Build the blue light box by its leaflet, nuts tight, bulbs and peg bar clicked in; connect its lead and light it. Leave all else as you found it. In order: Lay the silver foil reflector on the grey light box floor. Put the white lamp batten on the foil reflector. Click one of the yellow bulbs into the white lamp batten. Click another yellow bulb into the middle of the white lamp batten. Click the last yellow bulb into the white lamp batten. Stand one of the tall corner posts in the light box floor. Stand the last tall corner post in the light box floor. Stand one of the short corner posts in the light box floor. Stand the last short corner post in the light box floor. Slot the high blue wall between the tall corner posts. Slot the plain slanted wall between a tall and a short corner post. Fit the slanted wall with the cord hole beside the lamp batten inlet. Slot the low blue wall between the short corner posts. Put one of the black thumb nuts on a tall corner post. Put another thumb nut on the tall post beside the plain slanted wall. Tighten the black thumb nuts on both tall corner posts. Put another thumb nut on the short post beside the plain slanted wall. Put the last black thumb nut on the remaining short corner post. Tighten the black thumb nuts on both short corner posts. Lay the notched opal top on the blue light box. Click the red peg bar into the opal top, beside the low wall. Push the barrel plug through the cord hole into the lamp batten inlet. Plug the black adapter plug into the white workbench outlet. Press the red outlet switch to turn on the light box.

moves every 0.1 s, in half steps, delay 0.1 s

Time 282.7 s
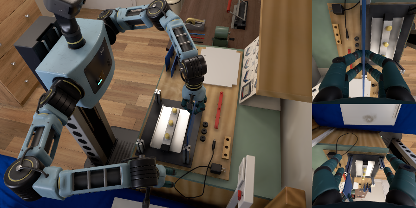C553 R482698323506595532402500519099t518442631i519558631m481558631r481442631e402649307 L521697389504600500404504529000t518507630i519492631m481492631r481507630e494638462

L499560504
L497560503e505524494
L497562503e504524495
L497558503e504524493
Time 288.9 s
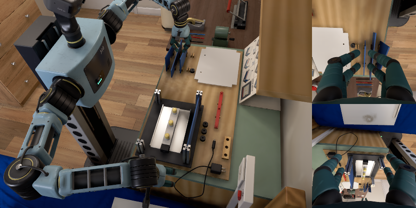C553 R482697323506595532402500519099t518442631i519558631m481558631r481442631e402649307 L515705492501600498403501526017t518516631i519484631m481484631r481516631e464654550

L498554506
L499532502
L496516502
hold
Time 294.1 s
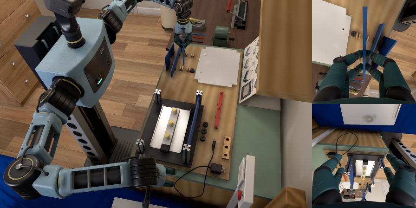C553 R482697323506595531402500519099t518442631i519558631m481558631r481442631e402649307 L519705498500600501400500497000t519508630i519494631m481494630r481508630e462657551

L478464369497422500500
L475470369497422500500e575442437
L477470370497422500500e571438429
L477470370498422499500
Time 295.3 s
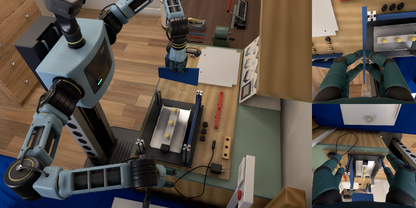C553 R482698323506595532402500519099t518442631i519558631m481558631r481442631e402649307 L509689435499600501465501406000t519508630i519494631m481494630r481508630e492630511

L494496469497490500500
L496498486
hold
hold
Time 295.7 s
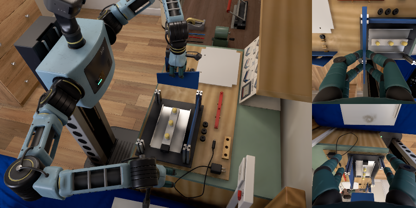C553 R482698323506595532402500519099t518442631i519558631m481558631r481442631e402649307 L508689429499600501471500404000t519508630i519494631m481494630r481508630e493629505

hold
hold
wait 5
L498510506501500498500
L496522507503500497500
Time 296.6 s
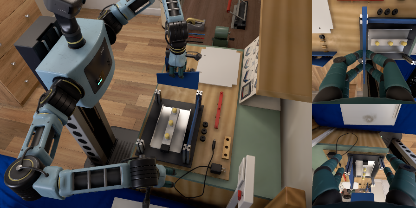C553 R482698323506595532402500519099t518442631i519558631m481558631r481442631e402649307 L508689429499600500471500404000t519508630i519494631m481494630r481508630e493629504

L496528507
L496526505
hold
L497508503t500476485i500538468m500536472
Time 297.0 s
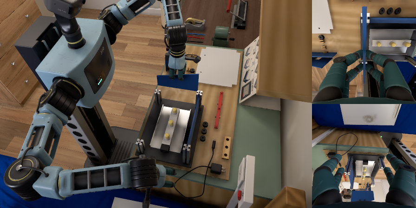C553 R482698323506595532402500519099t518442631i519558631m481558631r481442631e402649307 L508693430501600502471502404000t519508630i519494631m481494630r481508630e494630504

hold
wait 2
L497502503
L499506502
L499510502502500501500
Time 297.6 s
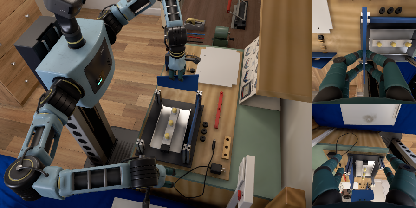C553 R482698323506595532402500519099t518442631i519558631m481558631r481442631e402649307 L507694430501600502471502404000t519508630i519494631m481494630r481508630e494630504

L499512502
L499512502
L499512502
L499512502
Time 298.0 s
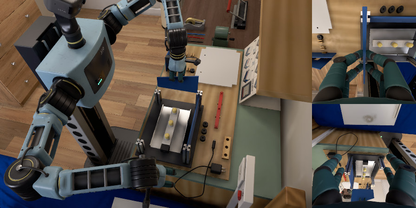C553 R482698323506595532402500519099t518442631i519558631m481558631r481442631e402649307 L507696430500600502471502404000t519508630i519494631m481494630r481508630e495631504

L499512502
L500512503
L500514503
L500514503
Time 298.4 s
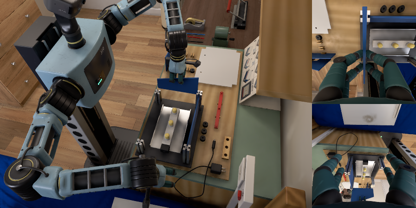C553 R482698323506595532402500519099t518442631i519558631m481558631r481442631e402649307 L508698430500600502471502404000t519508630i519494631m481494630r481508630e495632503

L500512503
L500512503
L500512503
L499512502e501498496
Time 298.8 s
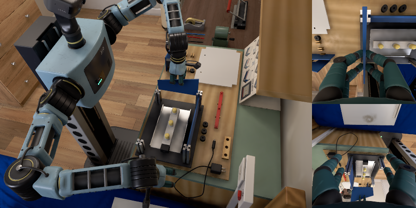C553 R482698323506595532402500519099t518442631i519558631m481558631r481442631e402649307 L508700430500600502471502404000t519508630i519494631m481494630r481508630e496633503

L499512502
L499512502
L497514503
L497514503
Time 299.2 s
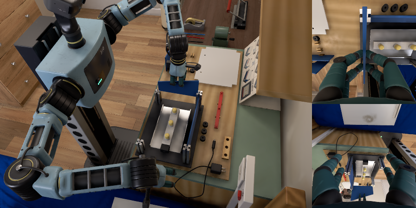C553 R482698323506595532402500519099t518442631i519558631m481558631r481442631e402649307 L508703430500600502471502404000t519508630i519494631m481494630r481508630e496633503

L497512503
L500512503
L500512503
L499512502
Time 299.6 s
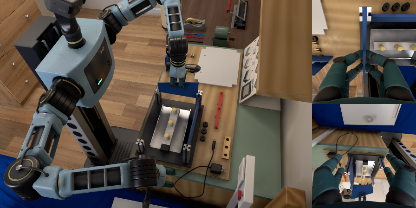C553 R482698323506595532402500519099t518442631i519558631m481558631r481442631e402649307 L508705430500600502471502404000t519508630i519494631m481494630r481508630e496634503

L499512502
L497512503
L497514503
L497512503
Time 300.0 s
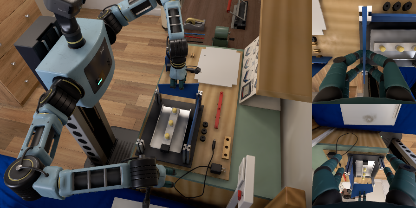C553 R482698323506595532402500519099t518442631i519558631m481558631r481442631e402649307 L508707430500600502471502404000t519508630i519494631m481494630r481508630e497635502

hold
hold
hold
hold
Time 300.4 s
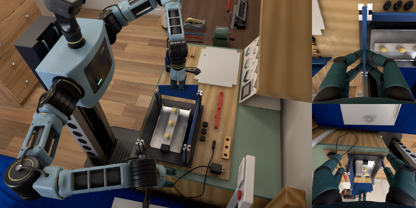C553 R482698323506595532402500519099t518442631i519558631m481558631r481442631e402649307 L508709430500600502471502404000t519508630i519494631m481494630r481508630e497635502

L500518503
L500540503
L499556504
L497560503500500497500
L497556503
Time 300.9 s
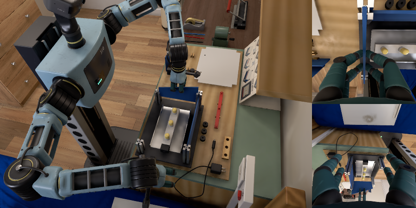C553 R482698323506595532402500519099t518442631i519558631m481558631r481442631e402649307 L508714430500600502471502404000t519508630i519494631m481494630r481508630e498637501

L497546503
L497530503
hold
hold
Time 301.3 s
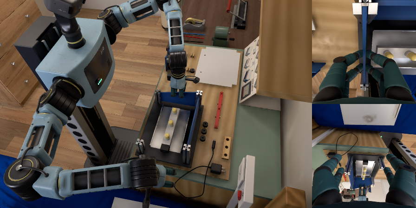C553 R482698323506595532402500519099t518442631i519558631m481558631r481442631e402649307 L508722430501600503471503404000t519508630i519494631m481494630r481508630e499640500

hold
hold
L499502502
L499506502
L499510502
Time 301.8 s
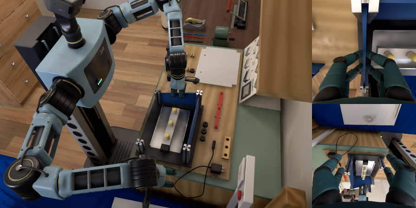C553 R482698323506595532402500519099t518442631i519558631m481558631r481442631e402649307 L508723430501600503471503404000t519508630i519494631m481494630r481508630e499641500

L499512502
L499510502
hold
hold
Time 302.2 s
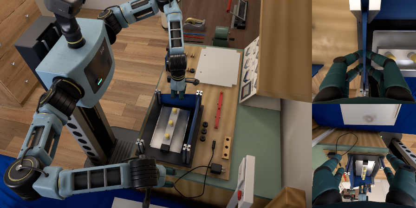C553 R482698323506595532402500519099t518442631i519558631m481558631r481442631e402649307 L508725430501600503471503404000t519508630i519494631m481494630r481508630e500642499

Lt500482490i501531478m501529481r501471481
Lt500494497i500512494m500511495r500489495
Lt500501500i500499500m500499500r500501500
Lt500503500i500497500m500497500r500503500
L499502504t500504500i500495500m500495500r500504500
Lt500506501i500492500m500492500r500506501
hold
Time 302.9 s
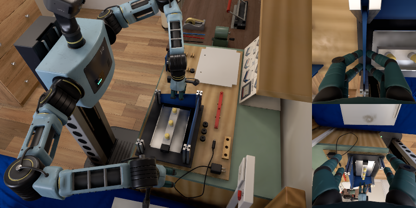C553 R482698323506595532402500519099t518442631i519558631m481558631r481442631e402649307 L508725430501600503471503404005t519512630i519490631m481490631r481512630e500642499

Lt500502501r500503501
Lr500501500
hold
L499498502
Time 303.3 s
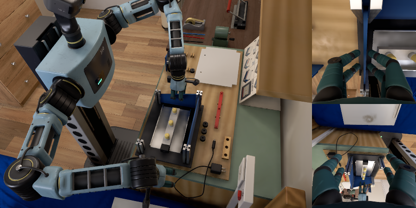C553 R482698323506595532402500519099t518442631i519558631m481558631r481442631e402649307 L508725430501600503471503404016t519516631i519484631m481484631r481516631e500642500

R499490502e503492500 L499492502e498488496
R497476503e503476500 L499476502e498472496
R497456503e503460500 L499458502e500456497
R497442503e504446501 L497442503e500446500
R497434503e504442501 L497436503e500442500
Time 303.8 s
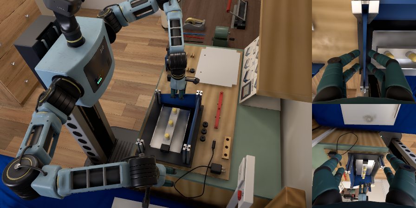C553 R482694323506595532402500519099t518442631i519558631m481558631r481442631e402646307 L508722430501600502471503404016t519516631i519484631m481484631r481516631e499638499

R499436502e504442501 L497438503e500444500
R500448503e504446501 L499450502e501450498
R500468503e503458500 L499468502e503464497
hold
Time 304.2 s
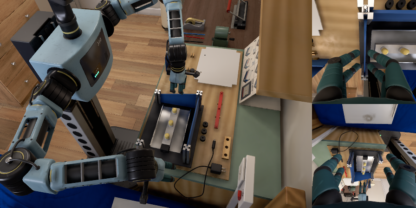C553 R482684323506595532402500519099t518442631i519558631m481558631r481442631e402637307 L508712430501600502471503404016t519516631i519484631m481484631r481516631e499629499

R497494503
hold
hold
L498470512
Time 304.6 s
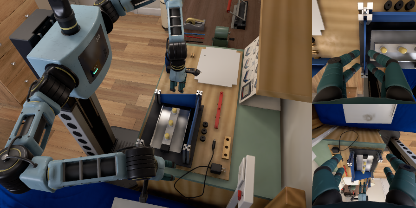C553 R482683323506595532402500519099t518442631i519558631m481558631r481442631e402634307 L508710430501600503471503404016t519516631i519484631m481484631r481516631e500626499

L495448525500504500500
L489452561497522497500
L482474599497542495500
L477496620497560495500
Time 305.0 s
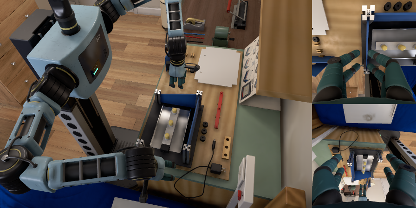C553 R482683322506595532402500519099t518442631i519558631m481558631r481442631e402634307 L508704433502600502468502405016t519516631i519484631m481484631r481516631e498624504

L477506623495570493500
L478508616495574493500e432528625
L478510606494576495500e422546625
L480508600494576495500e412558614
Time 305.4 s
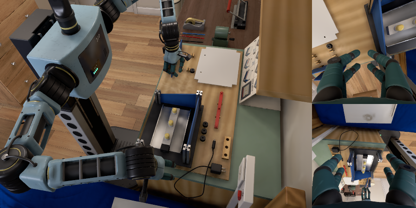C553 R482683323506595532402500519099t518442631i519558631m481558631r481442631e402634307 L504704455506600496433502426016t519516631i519484631m481484631r481516631e486629531

L482508599493576496500e400570607
L482508599493576496500e388576600
L482510601493576496500
L481510603493576499500
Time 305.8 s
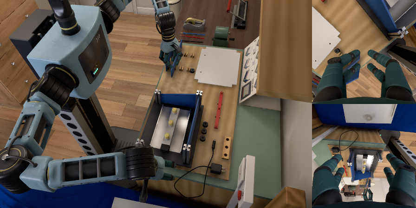C553 R482683323506595532402500519099t518442631i519558631m481558631r481442631e402634307 L502705468506599489410501456016t519516631i519484631m481484631r481516631e473638545

L481510606493576499500
L480510613492576501500
L479512614492574501500
L482524604493562502500
